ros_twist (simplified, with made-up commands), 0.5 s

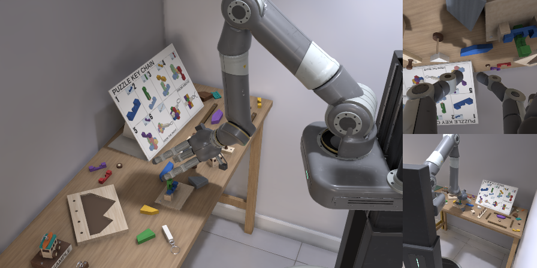R 521 -213 102, 64 -37 -67, 58 81 11, 24, tips 0 -25 176, 30 124 157, 0 23 178, -30 124 157. Base. Camera 408 1078 1164, 3 -80 -60, -100 -4 0

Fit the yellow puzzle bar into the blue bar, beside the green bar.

twist: {linear: {x: -0.069, y: -0.221, z: -0.013}, angular: {x: 0.29, y: 0.20, z: -0.44}}
gripper: {position: 0.024}
thumb: {thumb_x: 0.000, thumb_y: 0.000, thumb_z: 0.000}
index: {index_x: 0.000, index_y: 0.000, index_z: 0.000}
middle: {middle_x: 0.000, middle_y: 0.000, middle_z: 0.000}
ring: {ring_x: 0.000, ring_y: 0.000, ring_z: 0.000}
cmd_vel: {linear: {x: 0.000, y: 0.000}, angular: {z: 0.000}}
